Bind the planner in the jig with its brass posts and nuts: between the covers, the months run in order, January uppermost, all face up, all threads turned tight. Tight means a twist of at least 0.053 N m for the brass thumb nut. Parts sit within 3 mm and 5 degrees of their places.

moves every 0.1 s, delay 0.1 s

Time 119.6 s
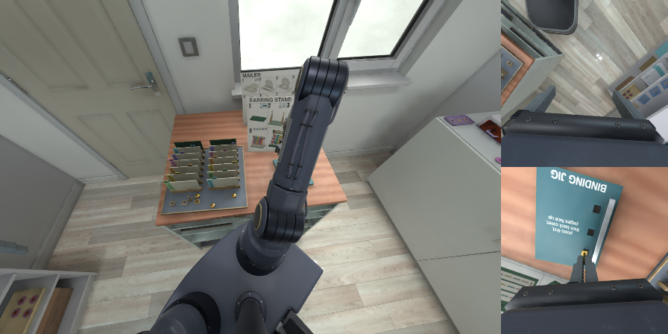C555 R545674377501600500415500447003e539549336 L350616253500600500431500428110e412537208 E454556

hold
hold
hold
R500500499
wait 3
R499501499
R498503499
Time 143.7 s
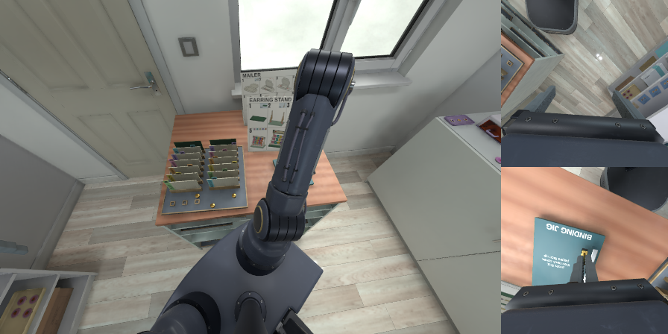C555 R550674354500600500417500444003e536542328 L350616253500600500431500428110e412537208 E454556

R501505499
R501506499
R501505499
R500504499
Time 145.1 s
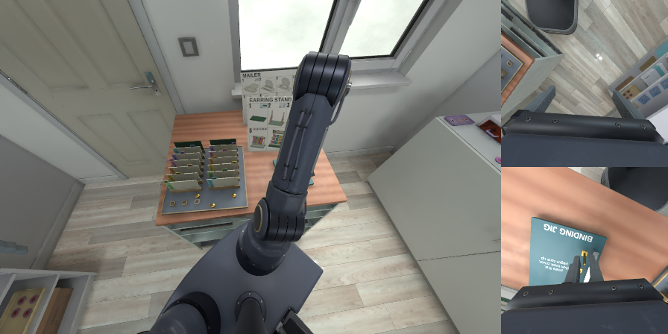C555 R550677354500600500418500443016e537545331 L350616253500600500431500428110e412537208 E454556

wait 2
R500495499
R500487499
R497479501501498501500
R491473505501495502500
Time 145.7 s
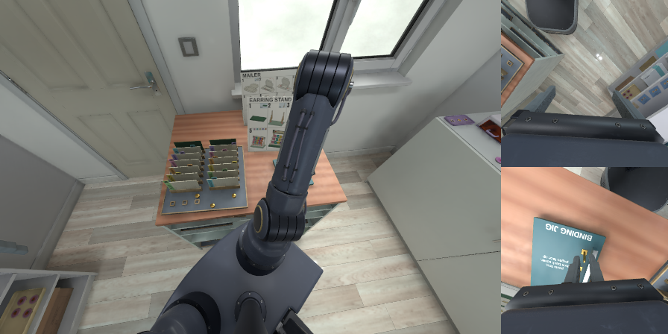C555 R550675354500600500418500443016e536543329 L350616253500600500431500428110e412537208 E454556

R482473511502491503500
R473476516503486503500
R468480519503483504500
R466482520504482504500
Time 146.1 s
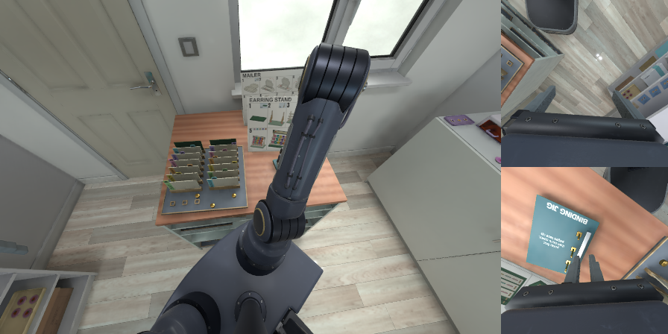C555 R541663359496600503428499431016e536537320 L350616253500600500431500428110e412537208 E454556

R466484520504482505500
R466486519504482505500
R466488519504482505500
R467491519504482505500
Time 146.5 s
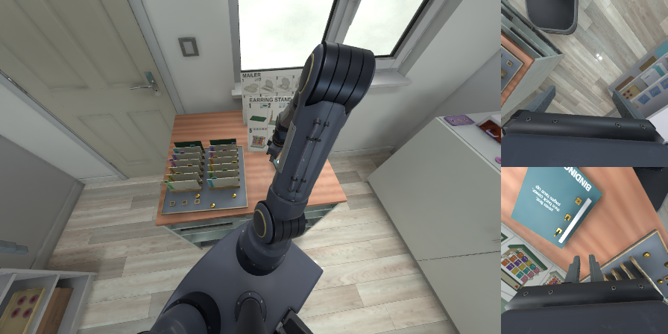C555 R526657368488599506449499414016e536536317 L350616253500600500431500428110e412537208 E454556

R466493520504482505500
R466495520504482504500
R466496519504482504500
R466498518504482505500
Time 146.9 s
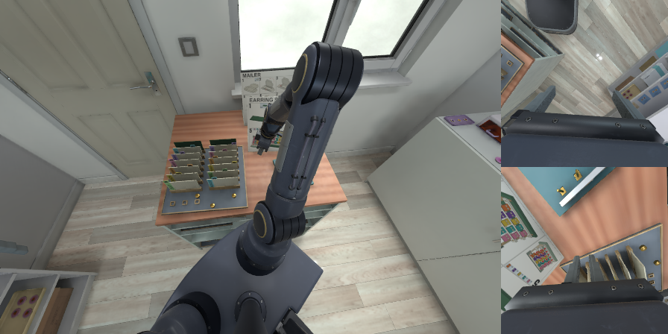C555 R513654376481598507470501405016e534538321 L350616253500600500431500428110e412537208 E454556

R467499518503482505500
R467499519504482505500
R467499519504482505500
R467499518504483504500e489511518
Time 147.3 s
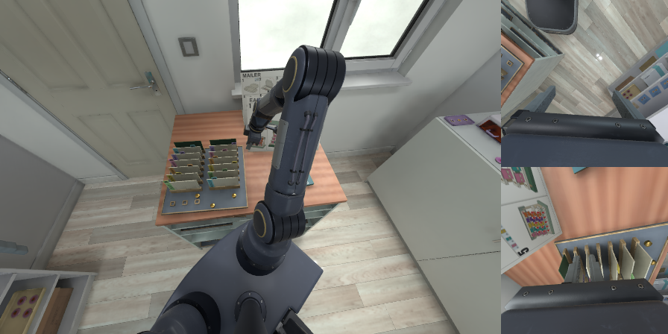C555 R497654385472596506500506400016e531541328 L350616253500600500431500428110e412537208 E454556

R467499518504483504500e488512518
R466499518504482505500e490514519
R467499519504482505500
R467498519504482505500
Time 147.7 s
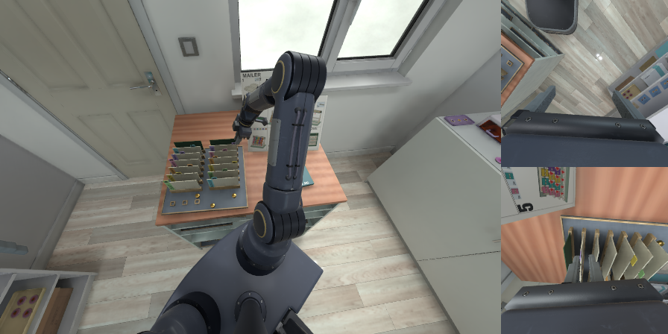C555 R482654393465594502525512404016e527546336 L350616253500600500431500428110e412537208 E454556

R468499518504483505500
R470500516504484504500
R475504513503486503500
R481509510502490503500
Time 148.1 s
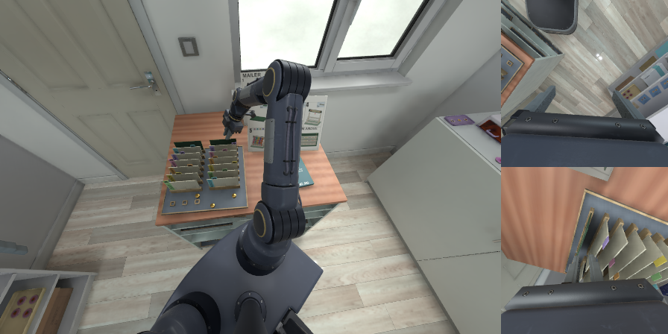C555 R471654399460592498545518412016e523554344 L350616252500600500431500428110e412537208 E454556

R489512505501494502500
R496512501501498501500
R499509500
R501504499
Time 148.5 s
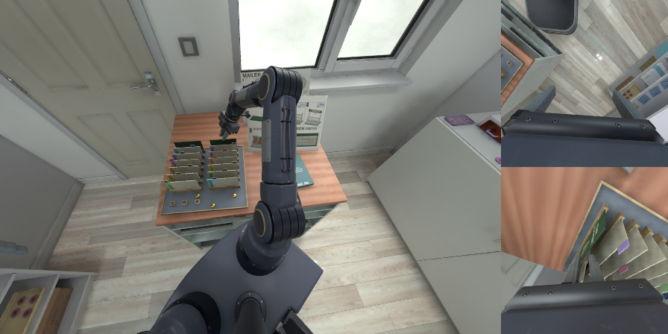C555 R465659402458590496553521418016e520560349 L350616252500600500431500428110e412537208 E454556

hold
hold
hold
R494497499499502500500
R484494498498505500500
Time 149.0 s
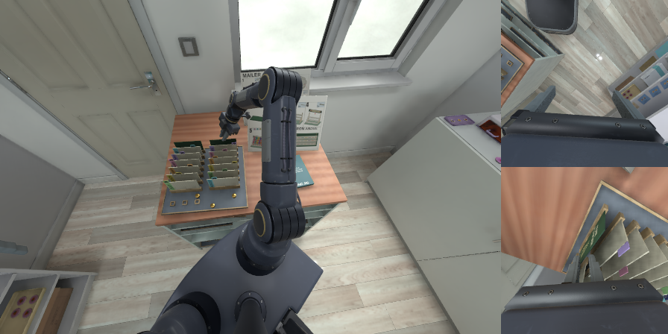C555 R465660402458590496553521418016e520560349 L350616252500600500431500428110e412537208 E454556

R470490496496509499500
R459486495495512499500
R451483495494514499500
R450484495493515500500
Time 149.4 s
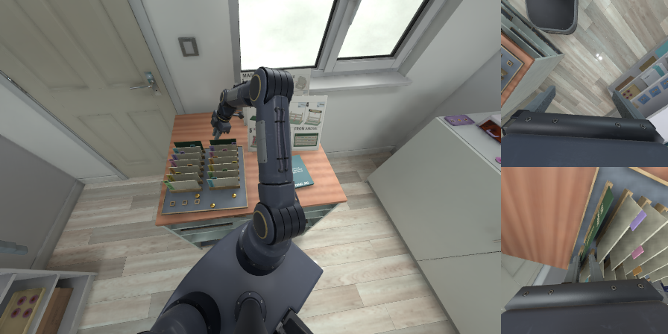C555 R453656401458591496543516411016e513560348 L350616252500600500431500428110e412537208 E454556

R450489495493515500500
R449497494493515499500
R452508495494514499500
R456516495494513500500
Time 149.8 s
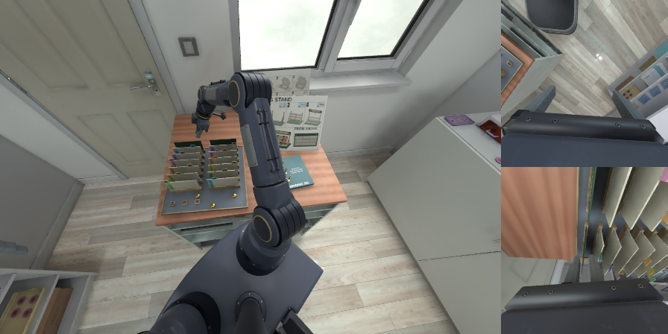C555 R432652400458591496523506403016e500562347 L350616252500600500431500428110e412537208 E454556

R472518497496509500500
R487515498498505500500
R498508500
hold
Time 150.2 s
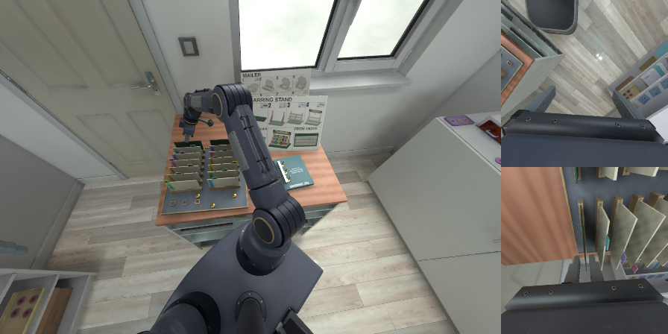C555 R419659398458591496509500400016e490569348 L351616252500600500431500428110e412537207 E454556

hold
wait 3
R502499499
hold
hold
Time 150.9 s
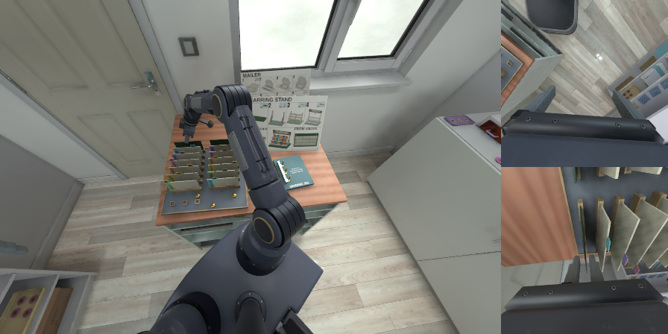C555 R419660398458591496509500400016e489570348 L351616252500600500431500428110e412537208 E454556

hold
R501504499
R501510499
R501517499
R501521499
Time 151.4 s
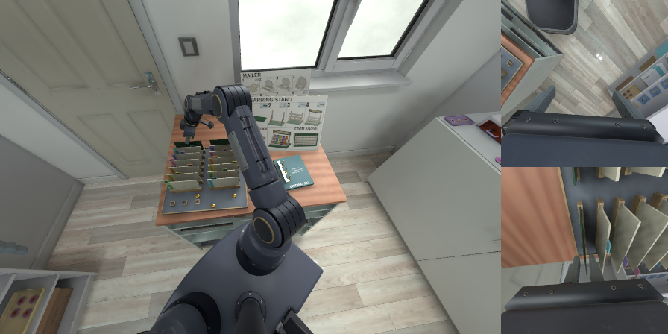C555 R419662398458591496509500400016e489571349 L351616252500600500431500428110e412537208 E454556

R501519499
R500513499e495508502
R500506499e495504500
hold
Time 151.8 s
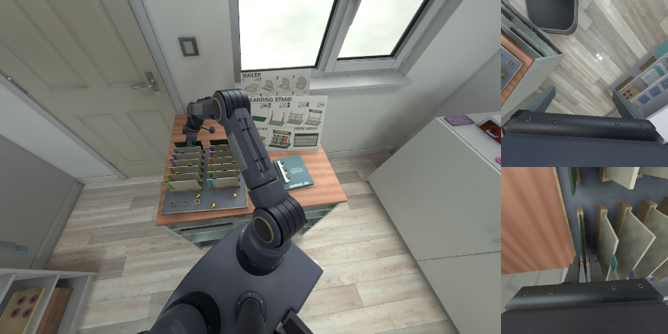C555 R419669398458591496509500400016e488574350 L351616252500600500431500428110e412537207 E454556

hold
hold
R501499500501500500484
hold
hold
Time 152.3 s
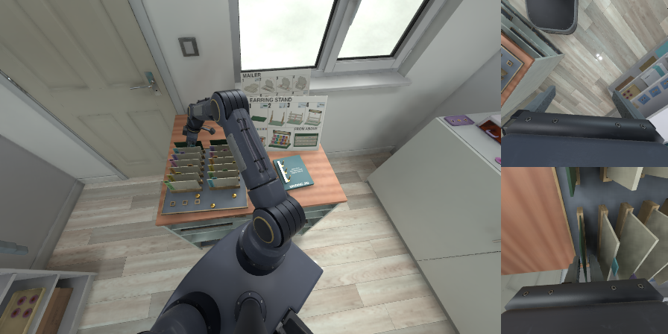C555 R419670398458591497509500400016e487575350 L351616252500600500431500428110e412537208 E454556

hold
hold
hold
hold
R501499499
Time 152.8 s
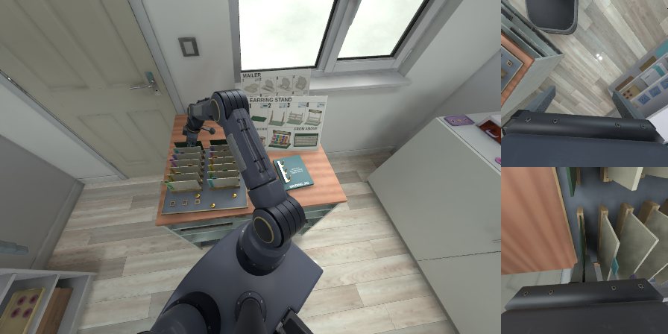C555 R419670398458591497509501400001e487575350 L351616252500600500431500428110e412537208 E454556

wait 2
R501493499
R501484499
R500470500
R501459500
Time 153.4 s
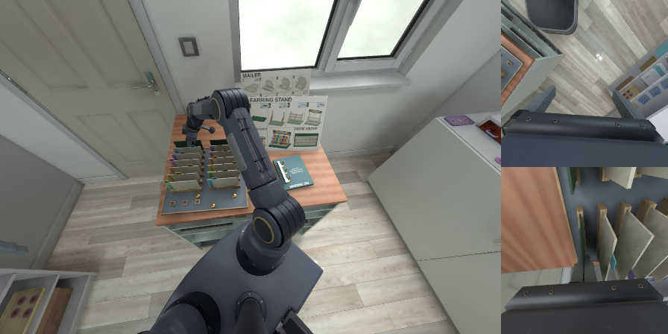C555 R419667398458591497509501400001e488573349 L351616252500600500431500428110e412537207 E454556

R501449499
R502447498499500501500
R509451496497502502500
R518461492495504503500
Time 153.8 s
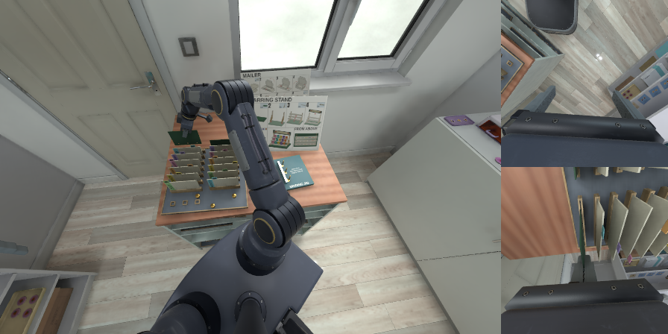C555 R419648398458590497509500400001e491564345 L351616252500600500431500428110e412537208 E454556

R530474486493507505500
R540485482490509507500
R547493480488510509500
R550497479487511509500
